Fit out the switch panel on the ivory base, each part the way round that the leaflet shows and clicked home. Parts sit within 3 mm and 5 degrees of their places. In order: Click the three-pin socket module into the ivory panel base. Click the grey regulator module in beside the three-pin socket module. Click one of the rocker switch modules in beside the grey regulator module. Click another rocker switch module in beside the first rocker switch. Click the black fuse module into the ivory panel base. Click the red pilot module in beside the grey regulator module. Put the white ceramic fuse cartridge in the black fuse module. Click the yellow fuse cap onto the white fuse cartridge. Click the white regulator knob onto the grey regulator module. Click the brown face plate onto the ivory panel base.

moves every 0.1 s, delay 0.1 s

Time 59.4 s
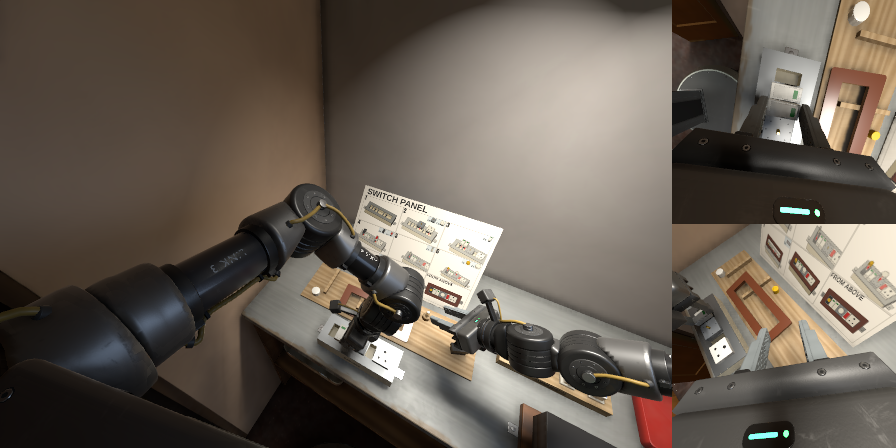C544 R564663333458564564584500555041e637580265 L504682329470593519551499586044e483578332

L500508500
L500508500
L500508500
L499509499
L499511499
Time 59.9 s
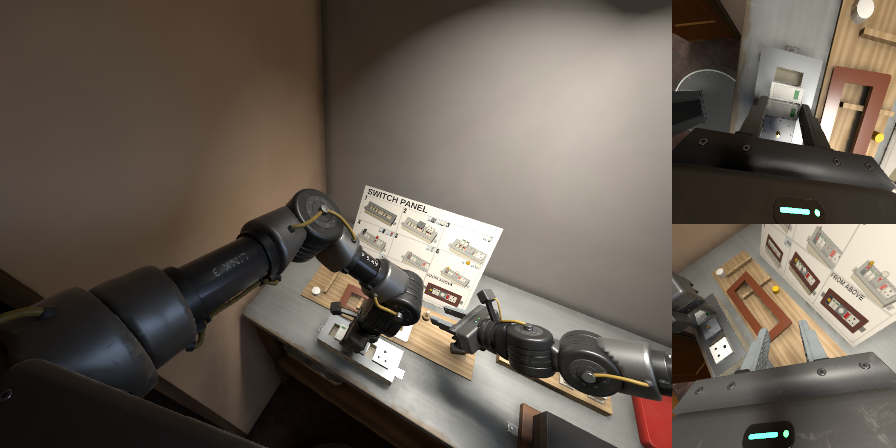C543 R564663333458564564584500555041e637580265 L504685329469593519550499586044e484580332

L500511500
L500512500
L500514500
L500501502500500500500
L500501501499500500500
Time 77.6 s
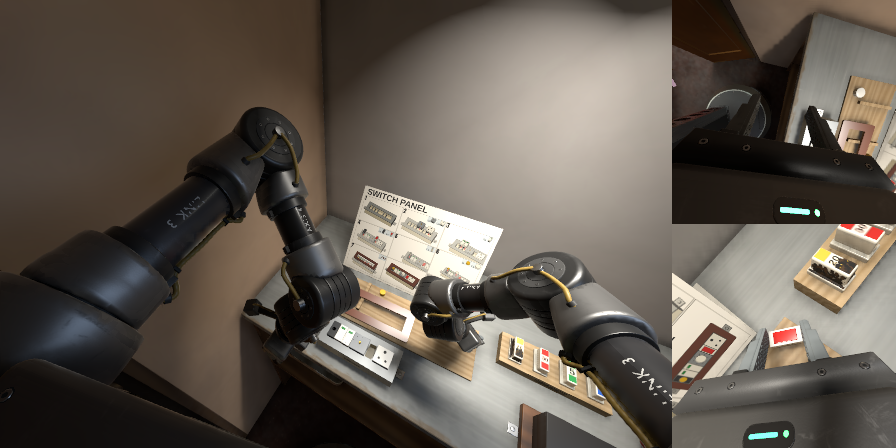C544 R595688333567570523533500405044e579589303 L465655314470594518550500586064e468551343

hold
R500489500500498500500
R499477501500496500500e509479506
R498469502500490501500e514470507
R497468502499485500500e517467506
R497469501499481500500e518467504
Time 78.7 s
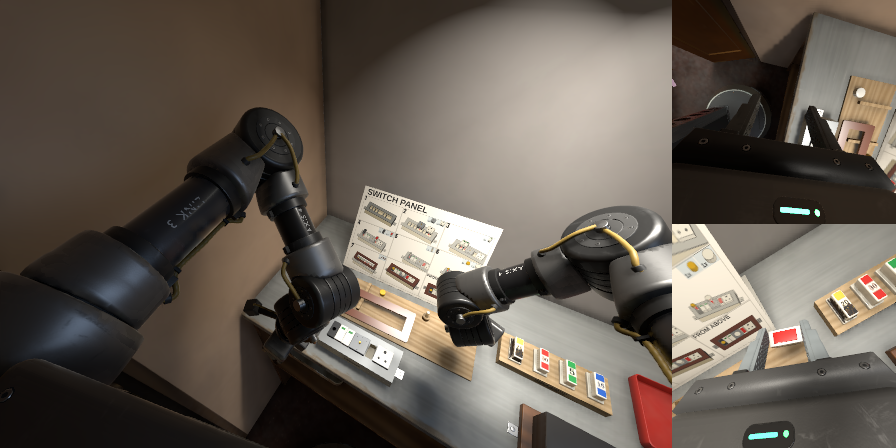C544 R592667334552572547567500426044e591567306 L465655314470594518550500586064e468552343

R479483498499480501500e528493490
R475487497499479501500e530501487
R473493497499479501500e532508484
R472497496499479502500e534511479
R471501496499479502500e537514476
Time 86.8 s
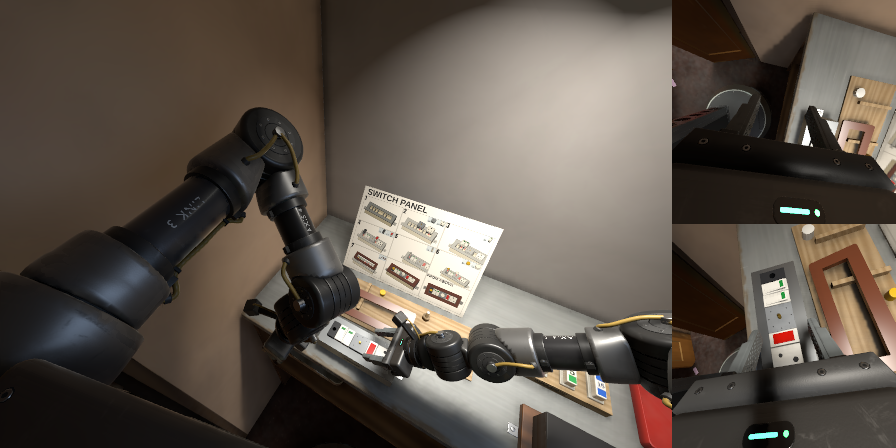C544 R523677322441570539555500584064e617592282 L465655314470594518550500586064e468552343

R551486531502517502465
R555492533502518502500e523490482
R556496534502518502500
R554501533502517502500
R552504532502517502500
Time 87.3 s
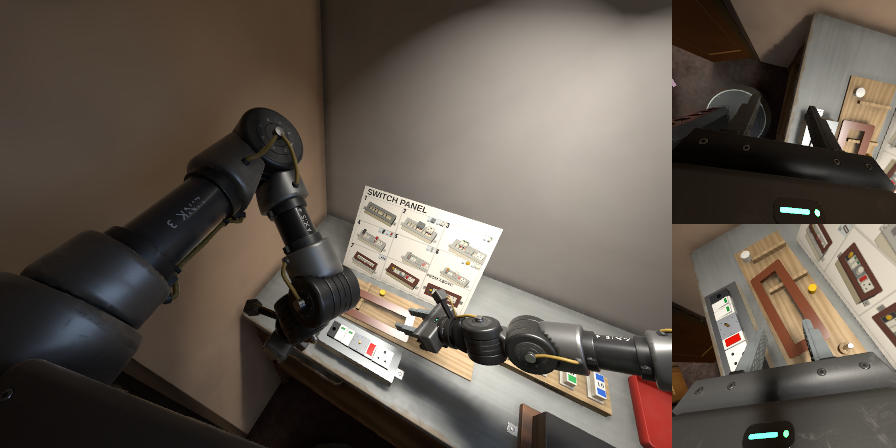C544 R545672336451568555574500567042e626588275 L465655314470594518550500586064e468552343

R545509526502514501500
R534511520502511501500
R520513511
R509512505501503500500
R502508501
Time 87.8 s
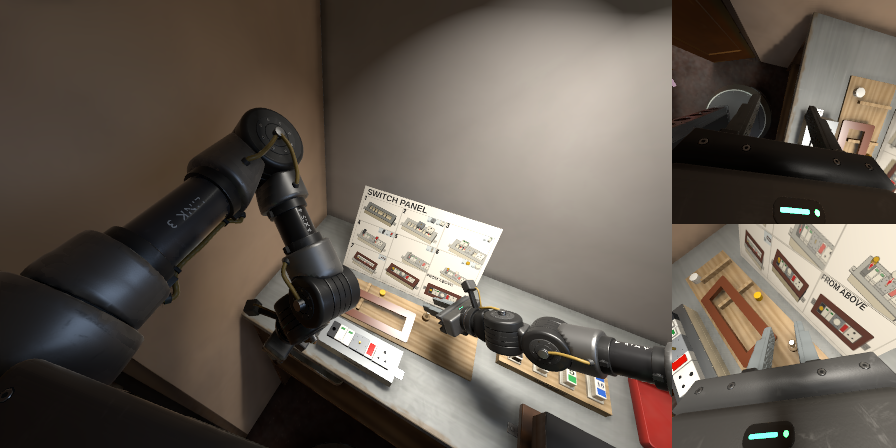C544 R565677347462565566587501550029e628592270 L465655314470594518550500586064e468552343

hold
hold
hold
R499509500
R498518501
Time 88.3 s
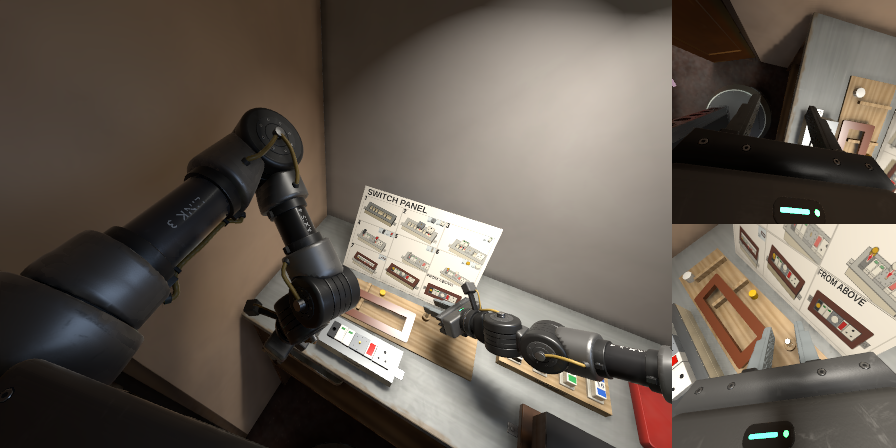C544 R565678348462565566587500549029e628592270 L465655314470594518550500586064e468552343

R498521501
R499517501501500500471
R500510500
R500505499
hold
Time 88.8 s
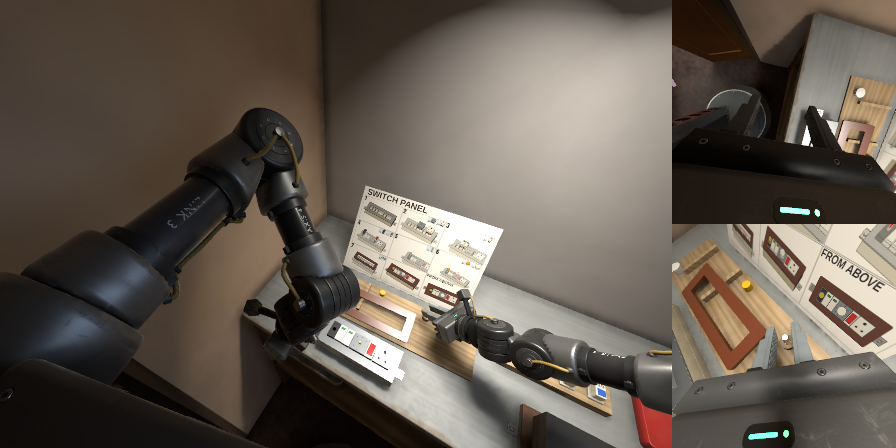C544 R565686348462564567587500550013e625598270 L465655314470594518550500586064e468552343

hold
hold
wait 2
R500491500e504491503
R499482500
R496472500
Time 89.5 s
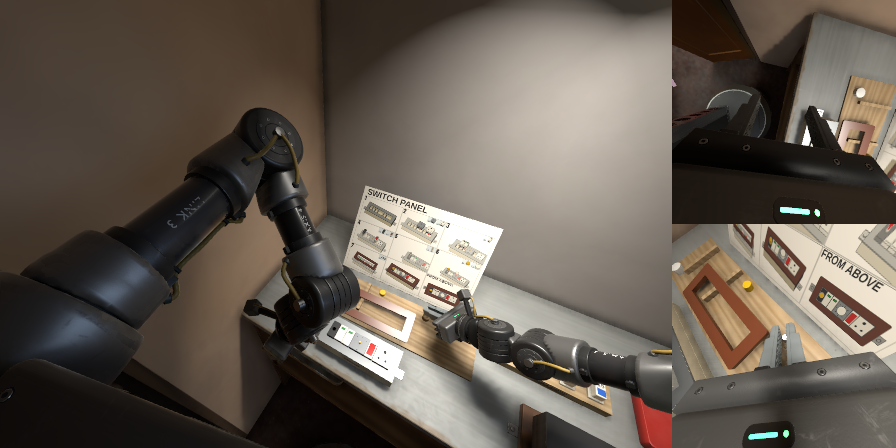C544 R565684348462564567587500549008e625597270 L465655314470594518550500586064e468552343

R490470498
R475470495
R460474492
R450480491
R445485490e480504520
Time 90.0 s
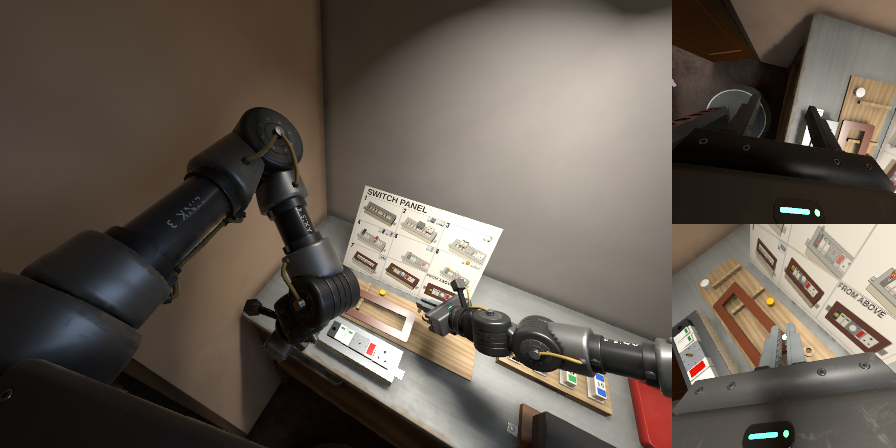C544 R551670345462564567587500549008e626591274 L465655314470594518550500586064e468552343

R444490490499500500500
R443493490
R443496489
R444497489
R444499489
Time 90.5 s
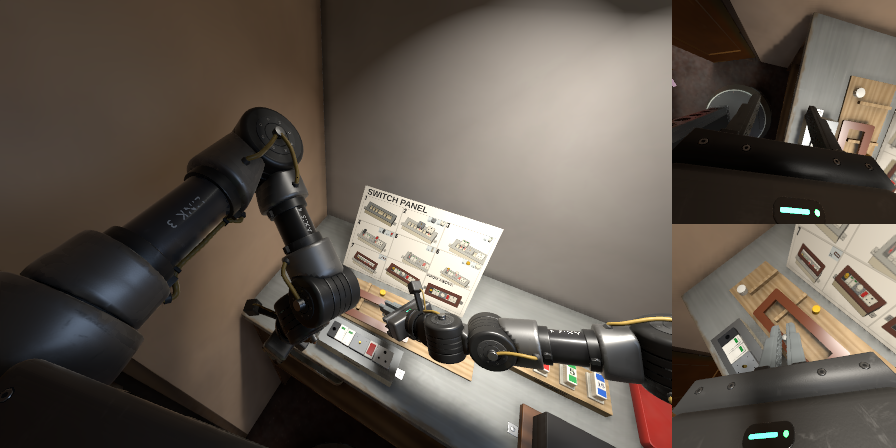C544 R526667341462565566587500549008e615595282 L465655314470594518550500586064e468551343

R444502489e459517516
R446504490e457516514
R448507489e457517511
R459510492
R470512493
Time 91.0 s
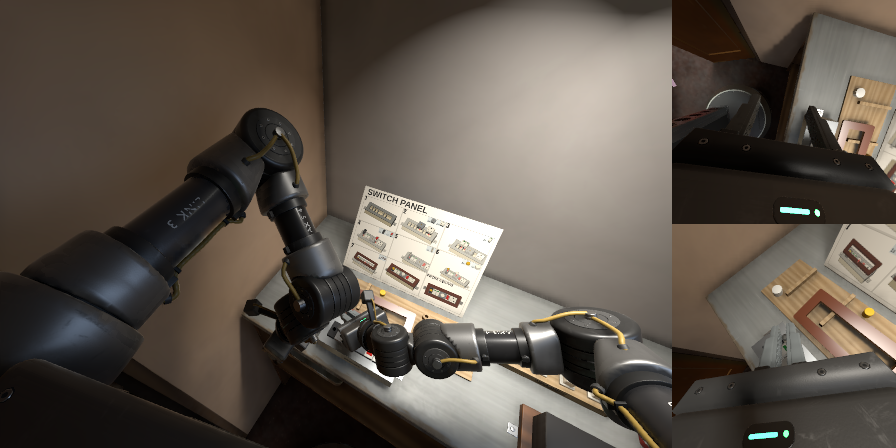C544 R500669336462565566587500550008e595604289 L465655314470594518550500586064e468552343

R485512497
R495512498500499501500
R500507500
hold
hold
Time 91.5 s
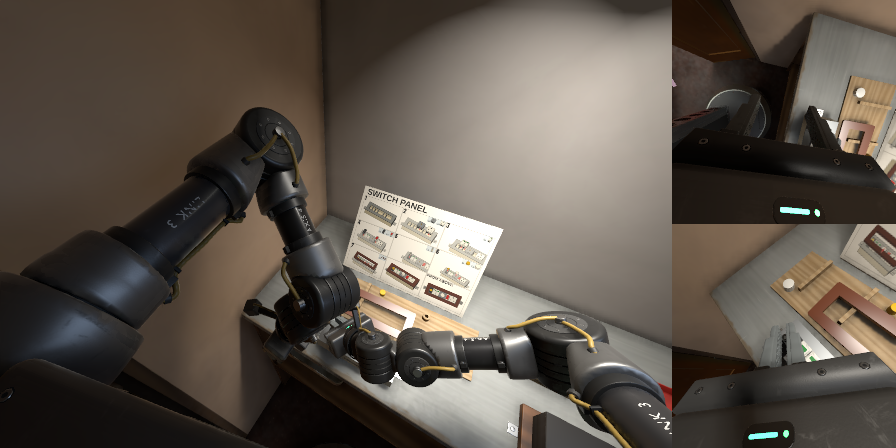C544 R494674335461564566587501550008e587608290 L465655314470594518550500586064e468552343

hold
hold
hold
R500501500
R500502500
R499504499
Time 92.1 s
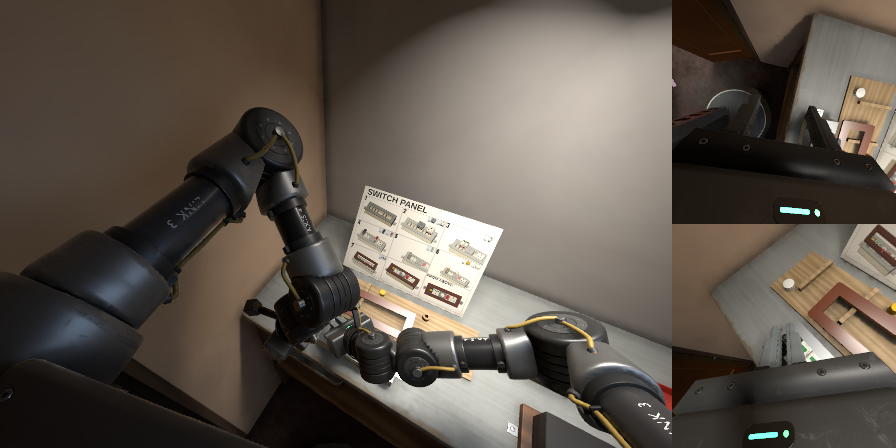C544 R494674335461564566587501550008e587608290 L465655314470594518550500586064e468552343

R499505499
R500506500
R500507499500500499500
R500506500
R500506500
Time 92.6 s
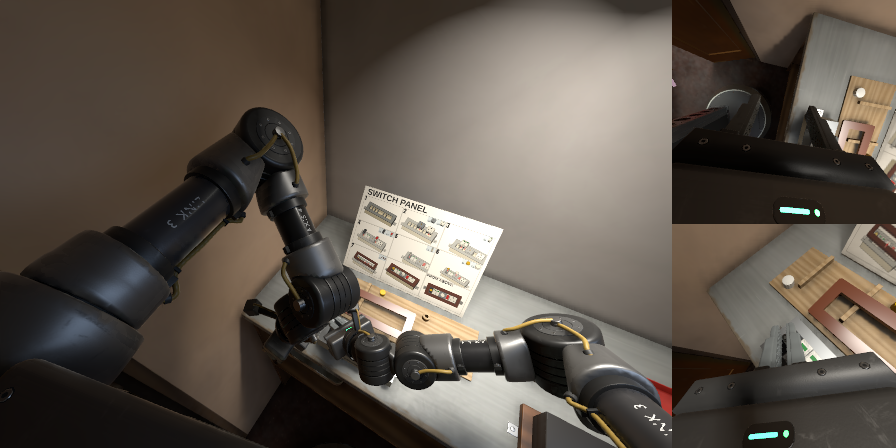C544 R494677335462565566587500550008e586609289 L465655314470594518550500586064e468552343

R500506500
R500506500
R500506500
R500506500
R500506499
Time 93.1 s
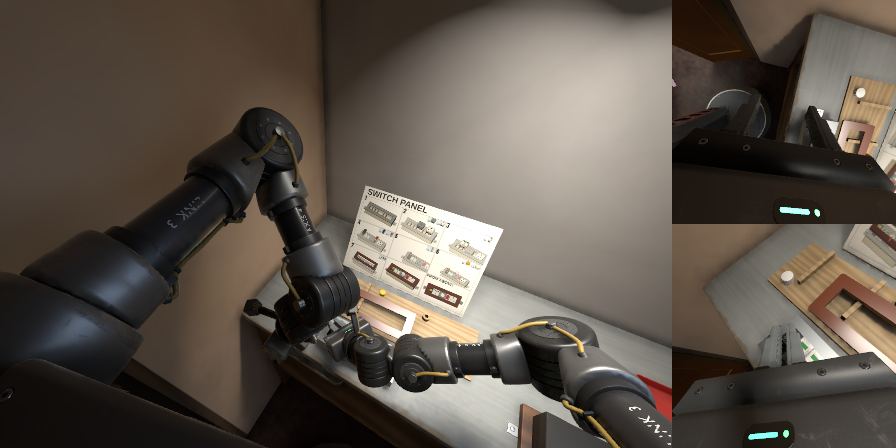C544 R494680335462565566587500550008e584611289 L465655314470594518550500586064e468552343

R500506500
R500506500
R500504500
hold
hold
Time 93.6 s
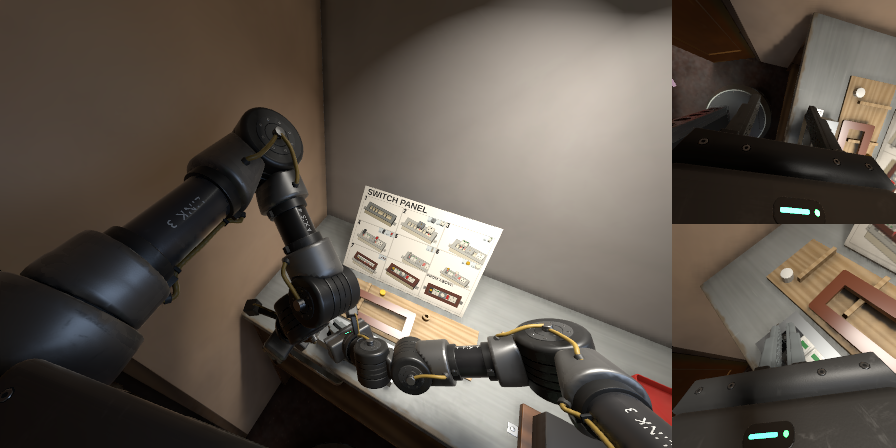C544 R494682335462564566587500550008e584612288 L465655314470594518550500586064e468552344

R500500500500500500500
hold
hold
hold
R500500500500500500520
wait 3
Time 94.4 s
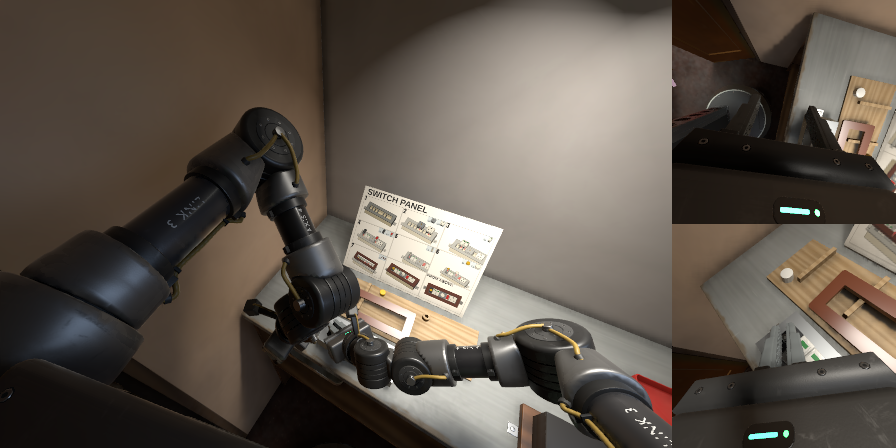C544 R494682335462564566587500550010e584612288 L465655314470594518550500586064e468552343

hold
hold
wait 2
R501493500
R503486502500502500500
R511483509500507500500
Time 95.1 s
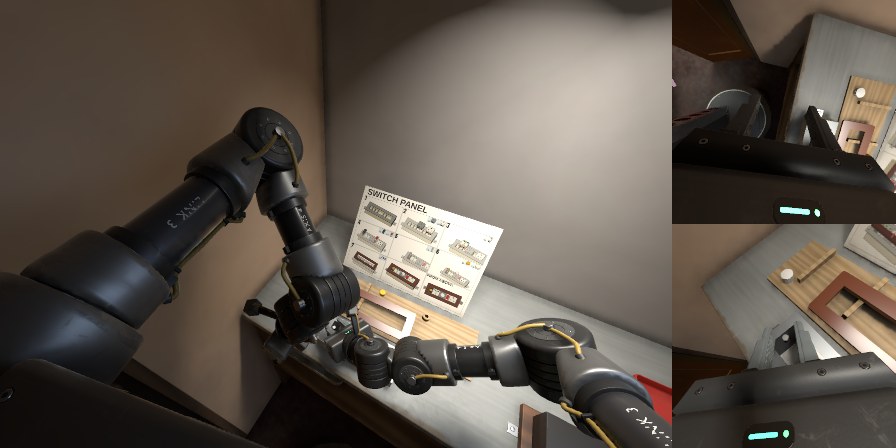C544 R495679336462564567587500549028e585611288 L465655314470594518550500586064e468552343

R518487516500512500500
R524491522500516500500
R528494524500519500500
R530496525501521500500
R530498525501522500509
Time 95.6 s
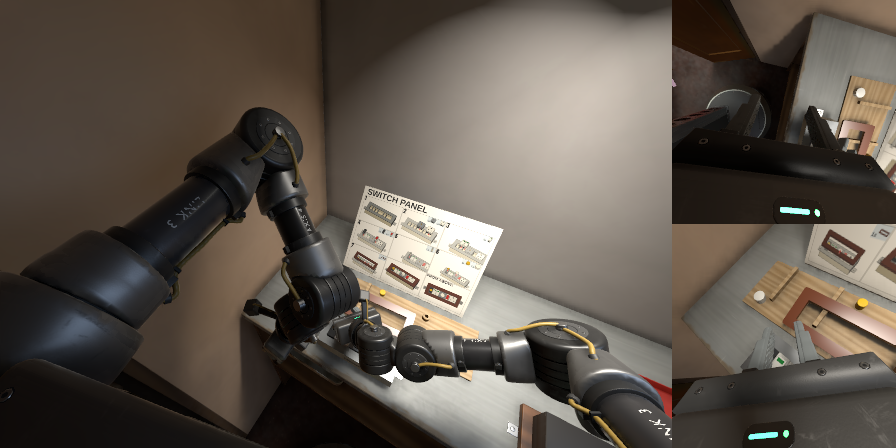C544 R505675344479564574596500528028e587611288 L465655314470594518550500586064e468552343

R529500525501521500500
R529501524501521500500
R529502524501521500500
R529503523501521500500
R529504523501521500500
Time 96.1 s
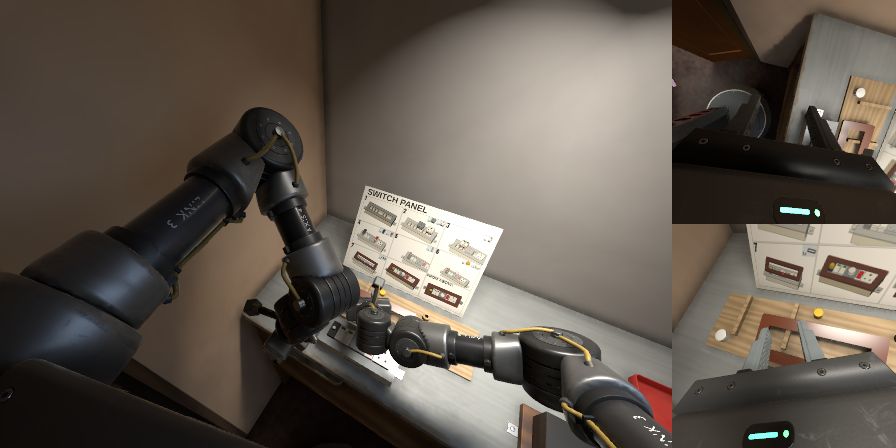C544 R519675356506563577600500492037e584614286 L465655314470594518550500586064e468552343

R528506522501521500500
R527508521501521499500
R526510520501520499500
R522514516501517500500
R517516512500513500500
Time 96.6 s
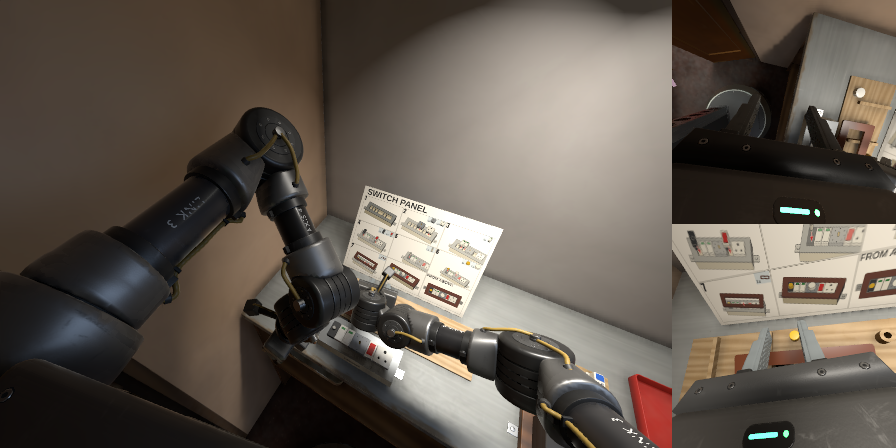C544 R533679367532562571591500458037e575617286 L465655314470594518550500586064e468552343

R509516506500508500500
R503513502
R501508500
hold
hold
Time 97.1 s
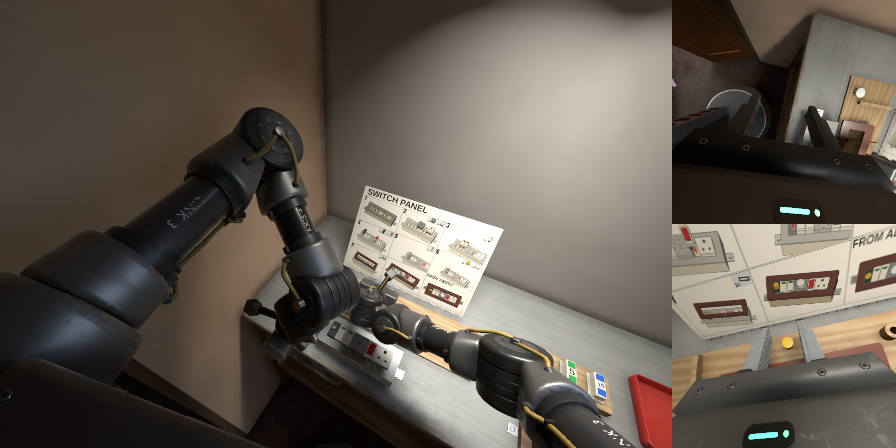C544 R537685369539562568586500450037e568619285 L465655314470594518550500586064e468552343

hold
R499508500
R499516500501500499500
R499519500
R500515500501500500463
R500509499500500500500
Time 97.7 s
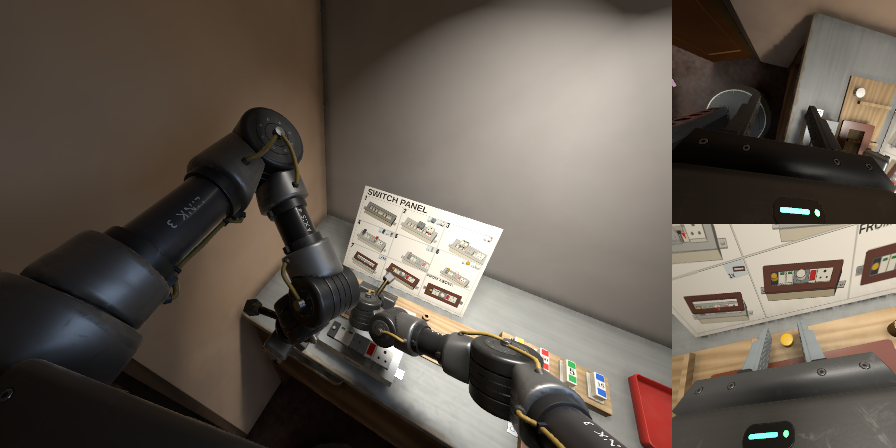C544 R536690369540561568586500450037e564620285 L465655314470594518550500586064e468552343

R501505499
hold
hold
hold
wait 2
R498490500500498500500
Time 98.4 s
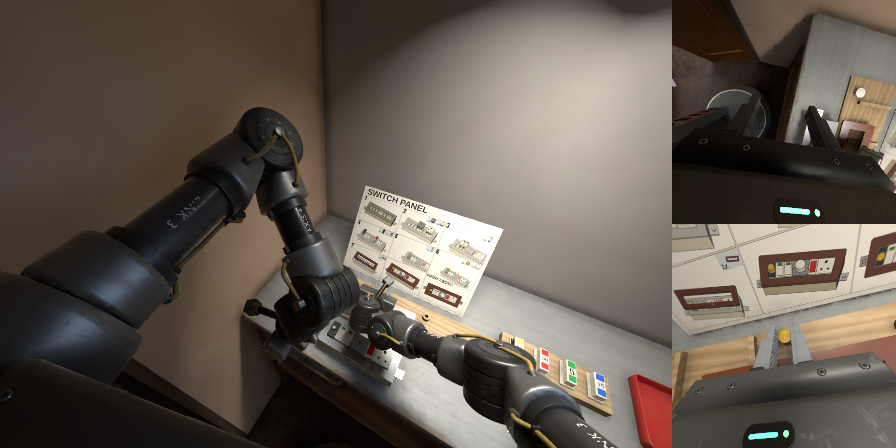C544 R536693369540561568586500450018e562621284 L465655314470594518550500586064e468552343

R496479498500496500500
R491472494500490500500
R485474488500485500500
R479477484500481500500
R475481481500480500500
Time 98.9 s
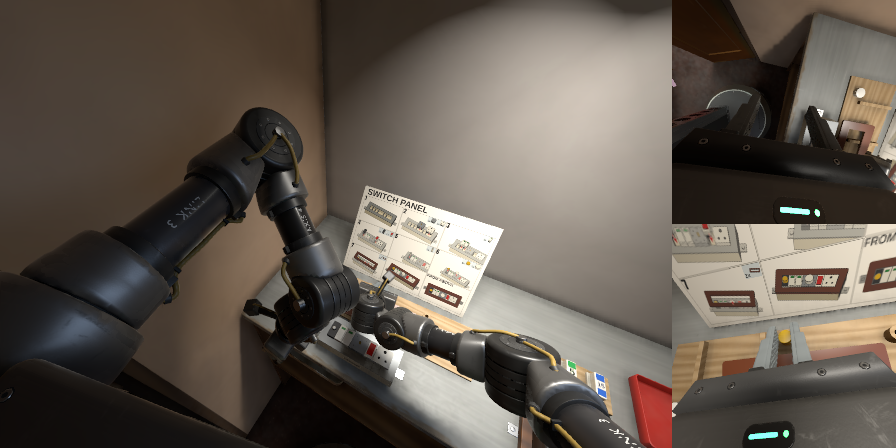C544 R533684367531561573592500461018e573618286 L465655314470594518550500586064e468552343

R473486479499480500500e522493500
R472488478499480500500
R471491477500479500500
R471492477500479501500
R471494476500479501500
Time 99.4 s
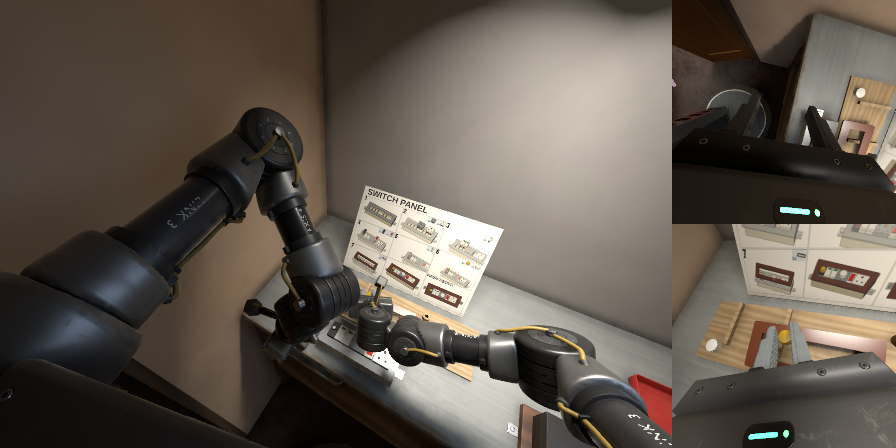C544 R520676357506561579600500493018e583613287 L465655314470594518550500586064e468552343

R470495476500480500500
R470496475500480500500
R470497475499480500500
R471498475499480500500
R473500476500481500500
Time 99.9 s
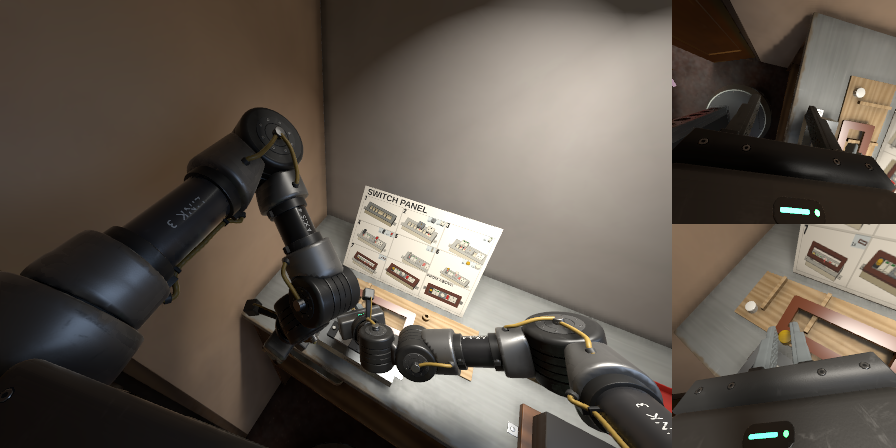C544 R505674345478562576596500527018e586608290 L465655314470594518550500586064e468552343

R476503478500484500500
R480506482500488500500
R487509489
R495510495
R499507498500499500500
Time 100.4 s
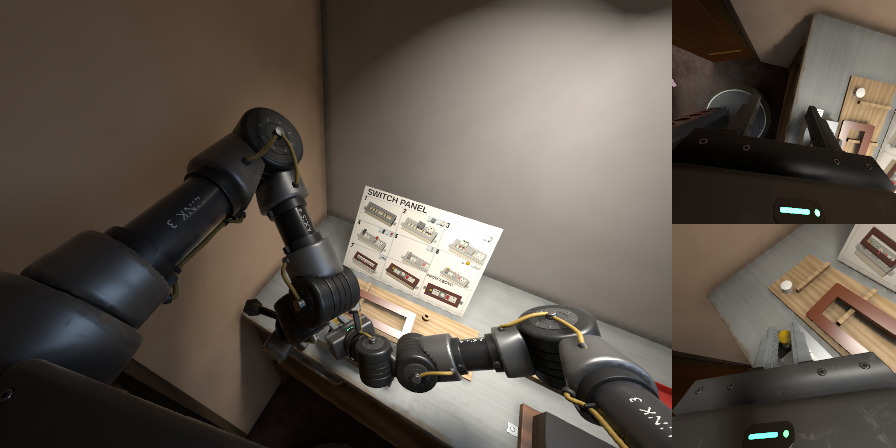C544 R494676336462562569587500549018e584607291 L465655314470594518550500586064e468552343

hold
hold
hold
R499501500499500501500
R499502500
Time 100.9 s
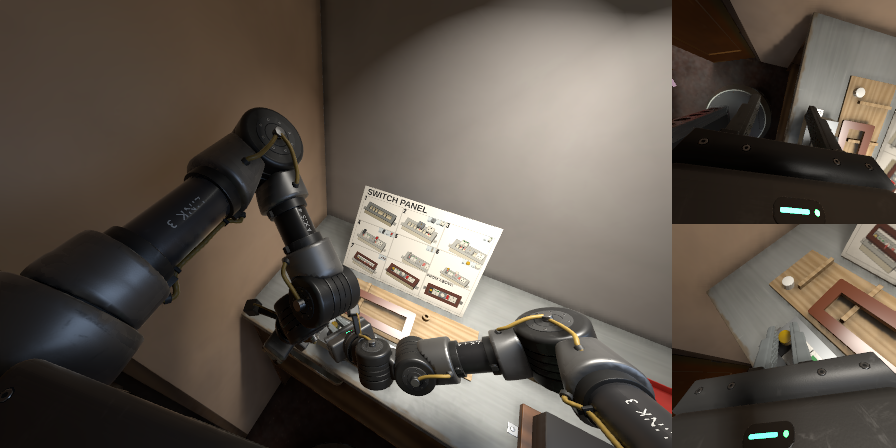C544 R494678335461562568587500550018e584608291 L465655314470594518550500586064e468552343

R500504499
R500505499
R500506499
R500506500
R500506500
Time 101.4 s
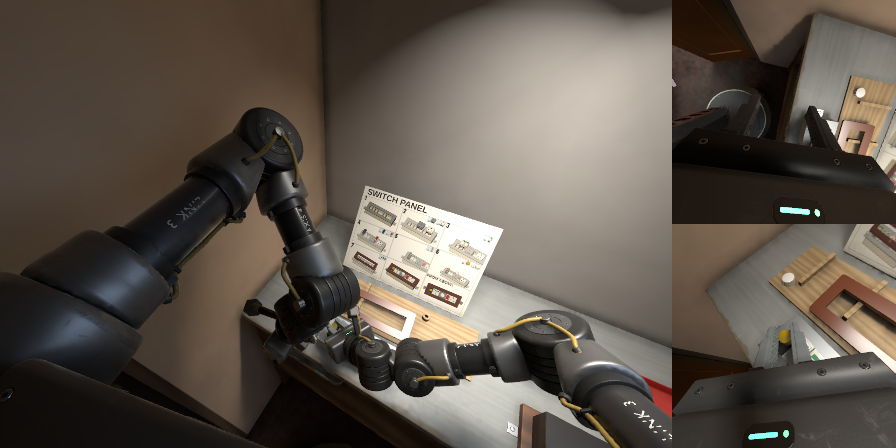C544 R494680335460562568587501550018e583609290 L465655314470594518550500586064e468552343

R500506500
R500506500
R500508499500500500500
R500510499
R499512500
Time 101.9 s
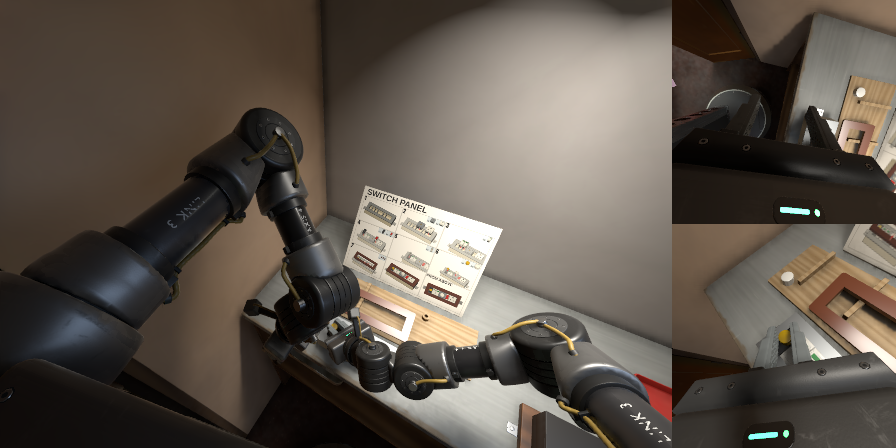C543 R494681336460560569587501550018e582610290 L465655314470593518550500586064e468552344

R499501501500500500500
R499500500499500499500
hold
hold
hold
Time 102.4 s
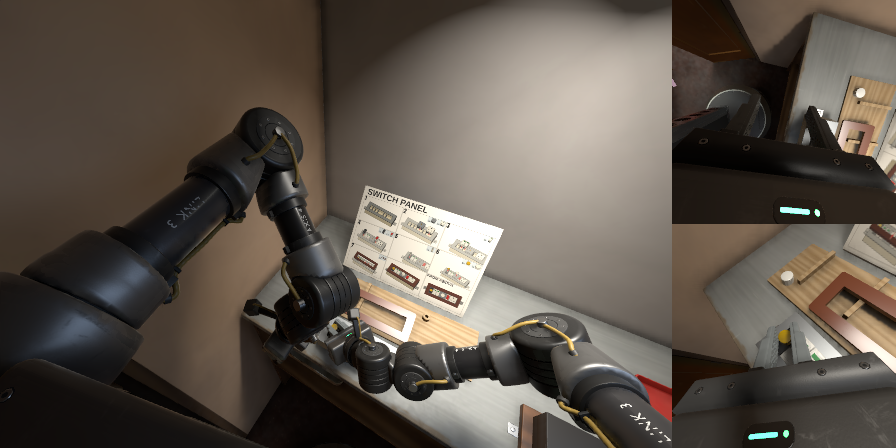C544 R494681335460561569587501549018e583610289 L465655314470594518550500586064e468552343

hold
R499499500499500500500
hold
hold
hold
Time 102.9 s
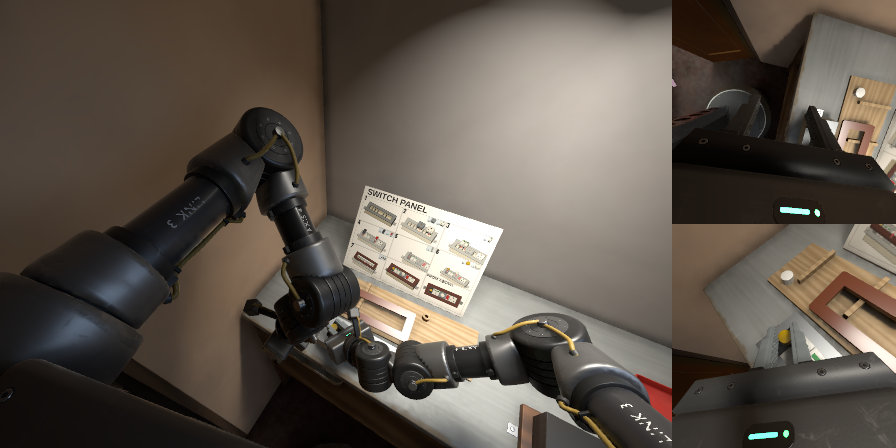C544 R494682335461562568587501549018e583610290 L465655314470594518550500586064e468552343

R499499500500500500520
hold
hold
hold
R501500499
hold
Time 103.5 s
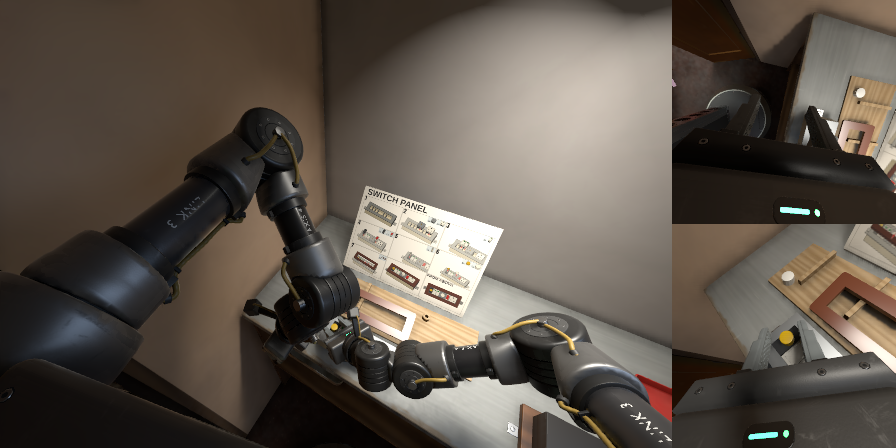C544 R494681335460562568587501549038e583610290 L465655314470594518550500586064e468552343

hold
hold
R499491501
R498484504500499499500
R492484517498497498500
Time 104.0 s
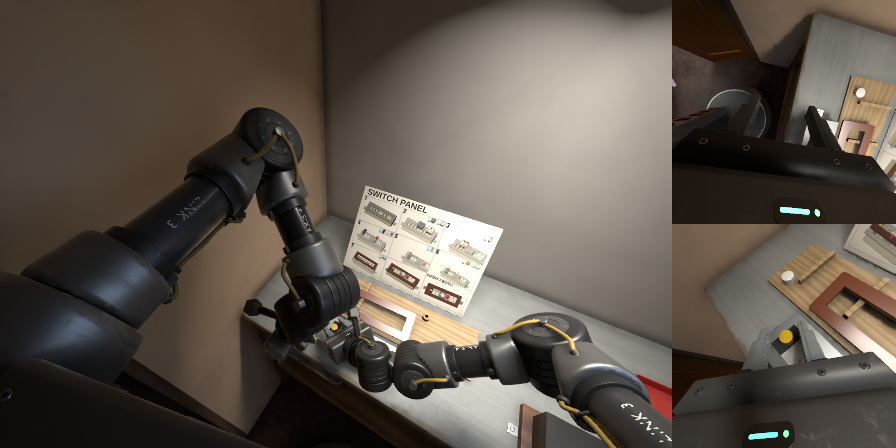C544 R494679335460562568587501550038e584609291 L465655314470594518550500586064e468552343

R486490532497494497500
R480496546495492496500
R478502552494490495508
R477505555494489496500
R478509551496488497500
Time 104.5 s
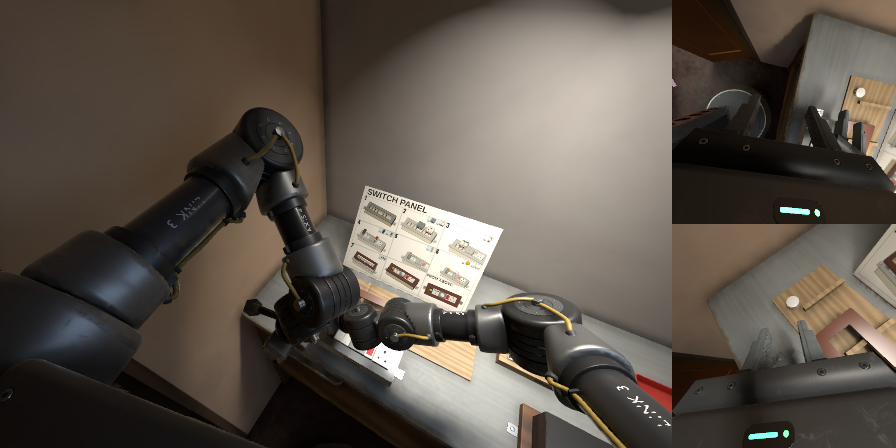C544 R487676352457567560581499558038e575603297 L465655314470594518550500586064e468552343

R483512542497489497500
R488516530498491498500
R493516517
R497515507
hold
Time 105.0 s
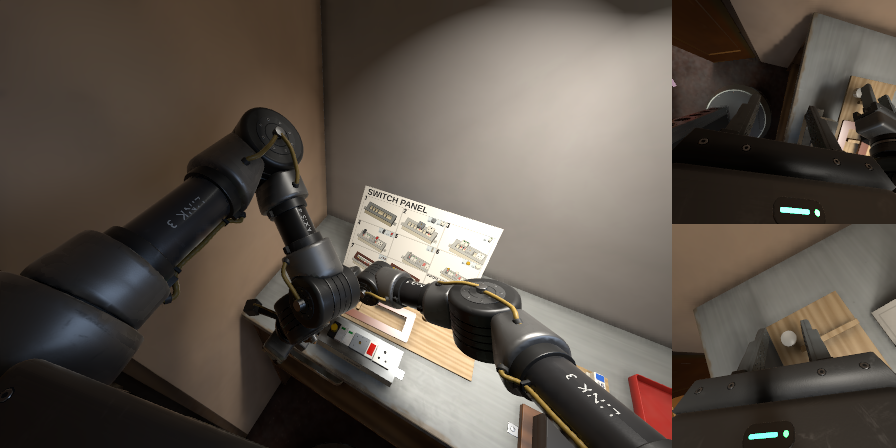C544 R479683370451572549571500570046e554600299 L465655314470594518550500586064e468552343

R501504499
hold
hold
hold
R499509500
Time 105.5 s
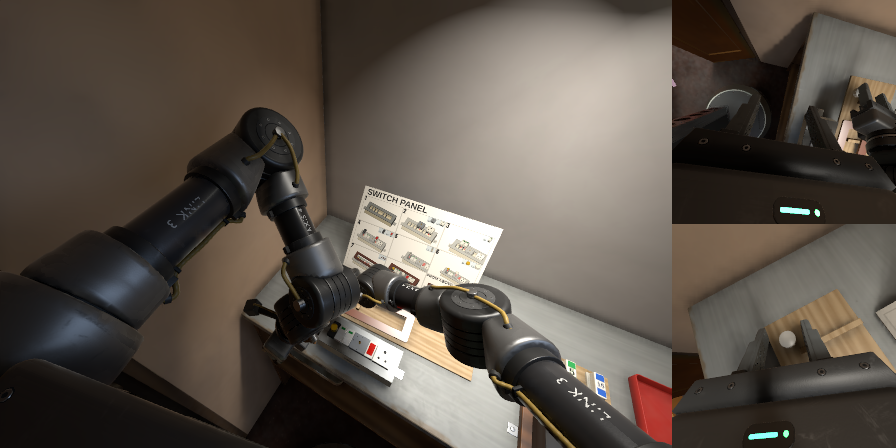C544 R479685370451572549571500570046e552602298 L465655314470594518550500586064e468552343

R499517500500499500500
R499520499
R500517500500500500460
R500511500500500500460
R500505500500500500460
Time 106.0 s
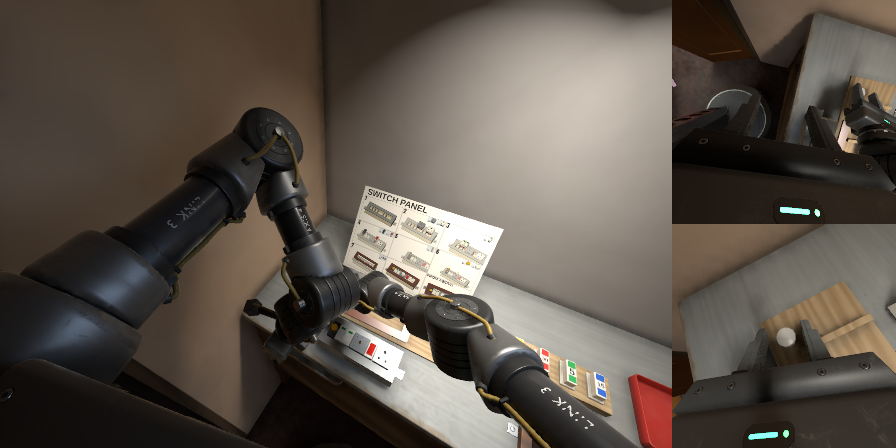C544 R479692370451572549571500571033e543606294 L465655314470594518550500586064e468552343

R501501500
hold
hold
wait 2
R501491499
R503480496500498499500
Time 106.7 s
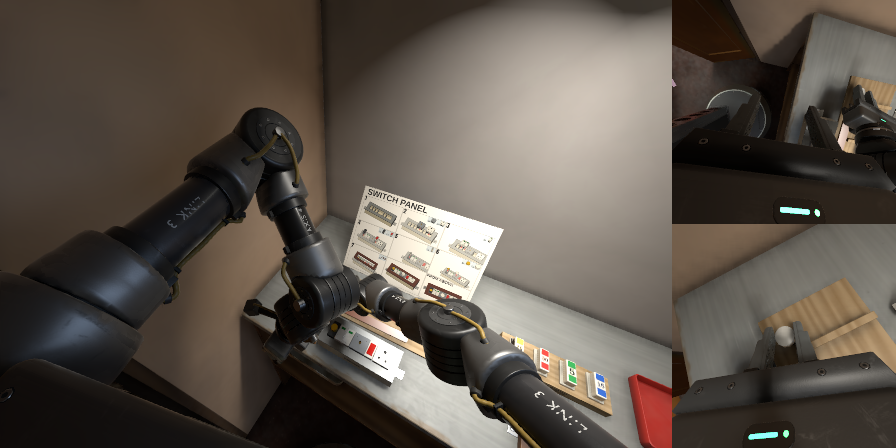C544 R479693370451572549570500571026e545606295 L465655314470594518550500586064e468552343

R509469488500494500500
R517467476500490500500
R525470465500487500500
R529475457500485500500
R531482454499484501500
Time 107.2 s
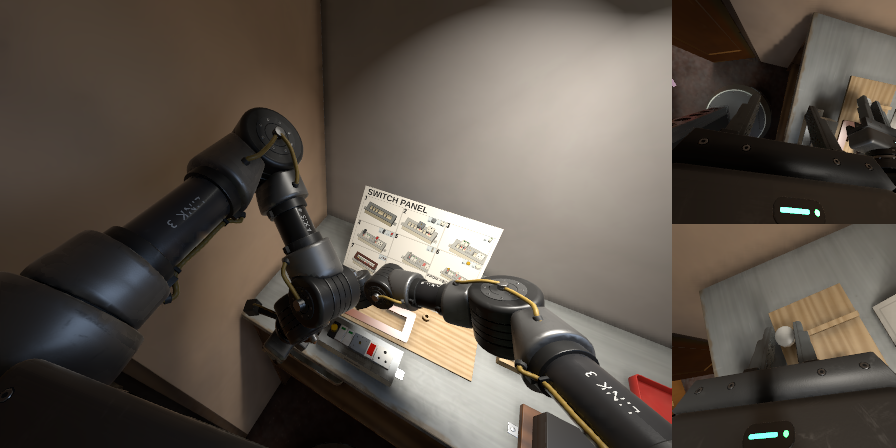C544 R486679360446572543561499579026e573596301 L465655314470594518550500586064e468552343

R531486453499484501500
R532491453499485500500
R533495453499485500500
R532497454500485500500
R530500456500486500500e534489489
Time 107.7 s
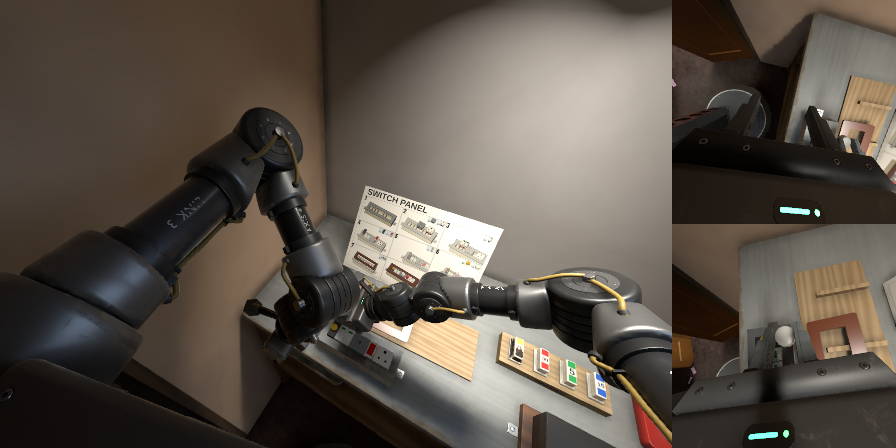C544 R500674340438572529542499591026e593590298 L465655314470594518550500586064e468552343

R524503464500489500500
R519507474499493500500
R510510485499496501500
R504511494
R500508499
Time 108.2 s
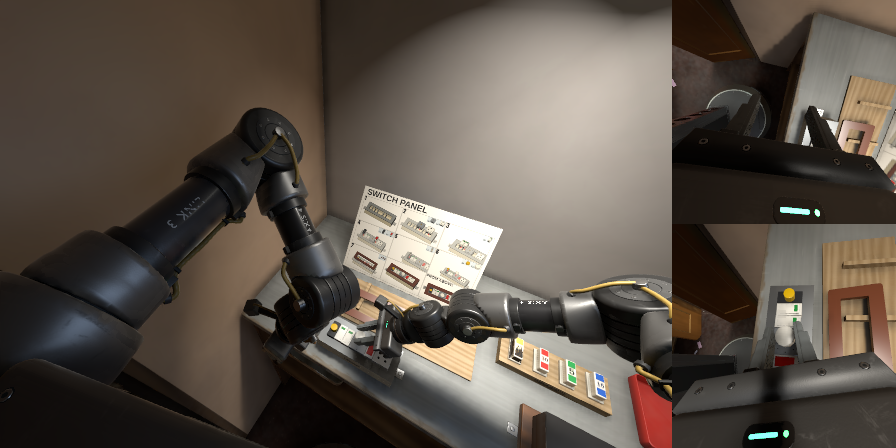C544 R511677324433572519527500596026e605589292 L465655314470594518550500586064e468552343

hold
R500500500
hold
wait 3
R499501500
R498502499
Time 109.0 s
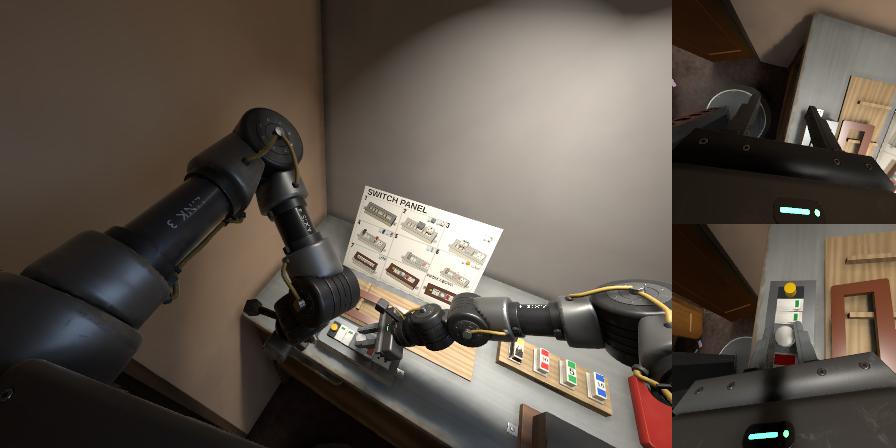C544 R511678324433572518526500596026e605590292 L465655314470594518550500586064e468552343

R498503499
R499505499
R499506499
R500507500
R500506500
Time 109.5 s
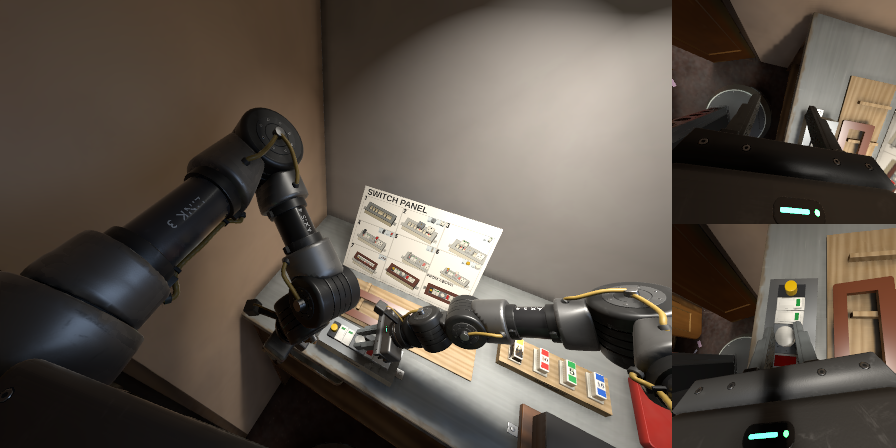C544 R511680324433572519526500596026e604591292 L465655314470594518550500586064e468552343

R500506500
R500506500
R500508500
R500511500
R500513500
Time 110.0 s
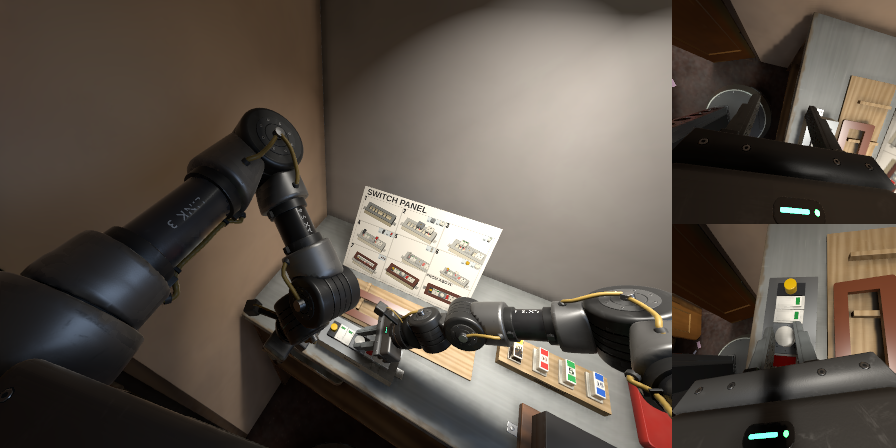C543 R510681325432571519526499596026e603593292 L465655314470593518550500586064e468552344

R500515500
R500501502500500500500
R500499501499500499500
hold
hold
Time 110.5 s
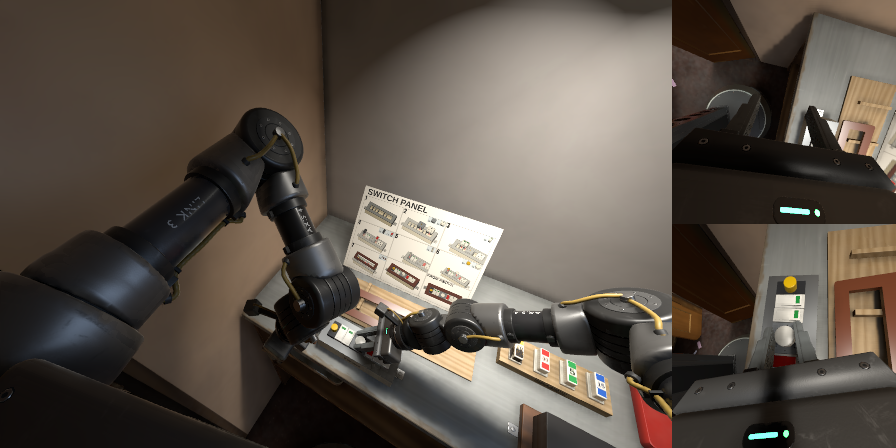C544 R511682323432571518526500596026e604593291 L465655314470594518550500586064e468552343

hold
hold
R500497500500500499500
hold
hold
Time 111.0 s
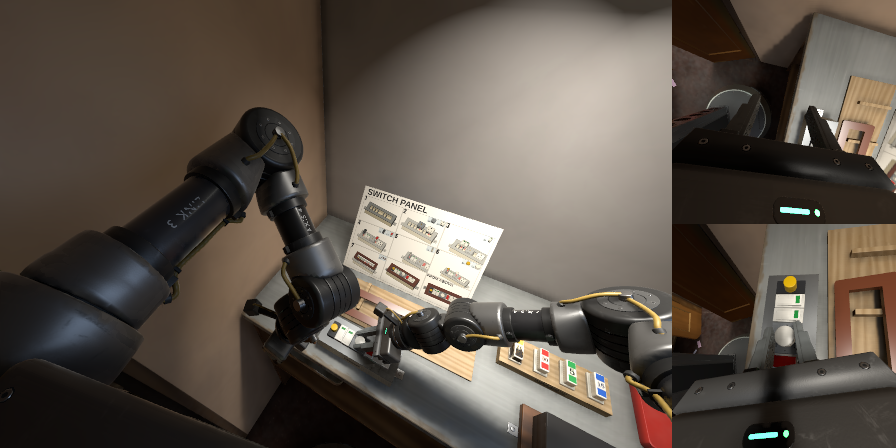C544 R511682324433572518526500596026e603593291 L465655314470594518550500586064e468552343

L500500499
hold
hold
R500500500
hold
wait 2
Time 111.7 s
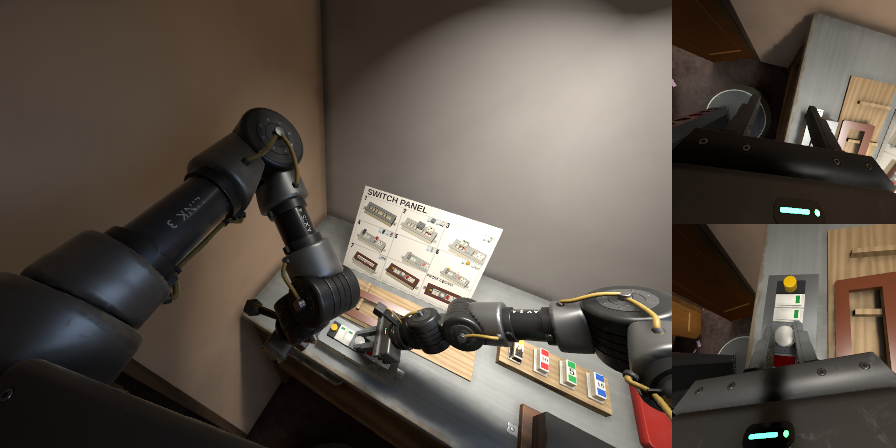C544 R510682324433572518526500596026e603593292 L465655314470594518550500586064e468552343

hold
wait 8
R500500500500500500520
hold
hold
hold
